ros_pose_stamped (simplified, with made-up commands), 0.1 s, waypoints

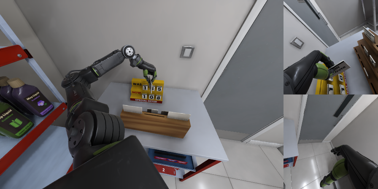R 405 -228 501, 0 0 -100, 100 0 0, 96, tips 15 -12 123, 21 106 124, 4 106 125, -13 107 122, -28 104 102. L 399 477 240, 11 -7 -99, -89 43 -13, 0, tips 15 -39 124, 24 -53 126, 6 -54 125, -10 -42 56, -22 -42 51. Base. Head 57 41. Camera 67 72 580, 41 63 -66, 84 -55 0
right_pose: {position: {x: 0.4050, y: -0.2277, z: 0.5007}, orientation: {x: -0.707, y: -0.707, z: 0.001, w: 0.000}}
right_gripper: {position: 0.0960}
right_thumb: {thumb_x: 0.0149, thumb_y: -0.0120, thumb_z: 0.1231}
right_index: {index_x: 0.0211, index_y: 0.1056, index_z: 0.1242}
right_middle: {middle_x: 0.0039, middle_y: 0.1063, middle_z: 0.1253}
right_ring: {ring_x: -0.0126, ring_y: 0.1067, ring_z: 0.1216}
right_little: {little_x: -0.0282, little_y: 0.1043, little_z: 0.1022}
left_pose: {position: {x: 0.3992, y: 0.4767, z: 0.2399}, orientation: {x: -0.531, y: 0.845, z: -0.060, w: 0.026}}
left_gripper: {position: 0.0000}
left_thumb: {thumb_x: 0.0150, thumb_y: -0.0391, thumb_z: 0.1243}
left_index: {index_x: 0.0242, index_y: -0.0533, index_z: 0.1258}
left_middle: {middle_x: 0.0065, middle_y: -0.0545, middle_z: 0.1250}
left_ring: {ring_x: -0.0100, ring_y: -0.0422, ring_z: 0.0560}
left_little: {little_x: -0.0219, little_y: -0.0418, little_z: 0.0509}
base: {forward: 0.0000, left: 0.0000, turn_left: 0.000}
head: {pan: 0.991, tilt: 0.719}

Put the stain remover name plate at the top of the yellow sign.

right_pose: {position: {x: 0.4051, y: -0.2281, z: 0.5003}, orientation: {x: -0.707, y: -0.707, z: 0.000, w: 0.001}}
left_pose: {position: {x: 0.4368, y: 0.5419, z: 0.2399}, orientation: {x: -0.760, y: 0.647, z: -0.041, w: 0.037}}
left_thumb: {thumb_x: 0.0161, thumb_y: -0.0481, thumb_z: 0.1213}
left_index: {index_x: 0.0227, index_y: -0.0482, index_z: 0.1237}
left_middle: {middle_x: 0.0061, middle_y: -0.0516, middle_z: 0.1234}
left_ring: {ring_x: -0.0101, ring_y: -0.0424, ring_z: 0.0558}
left_little: {little_x: -0.0216, little_y: -0.0418, little_z: 0.0508}
base: {forward: -0.0002, left: 0.0004, turn_left: 0.000}
head: {pan: 0.989, tilt: 0.719}
